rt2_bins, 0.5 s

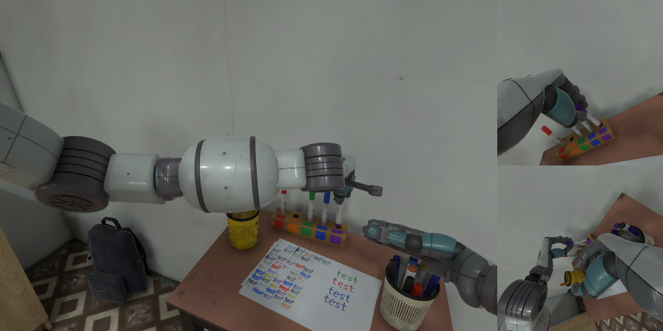R 640 -245 248, -11 99 0, 81 9 -57, 39, tips 21 28 154, 33 88 154, 9 88 154. L 807 -113 195, 37 7 -92, -90 -22 -38, 4, tips 21 -43 154, 35 -67 156, 9 -66 154. Base. Camera 182 -328 595, 68 58 -45, 64 -77 -2

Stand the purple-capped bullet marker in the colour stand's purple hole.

0 128 128 128 128 128 128 170 128 128 128 128 128 128 128 128 128 134 129 117 128 128 128 255 128 128 128 128 128 128 128 128 128 128 128 128
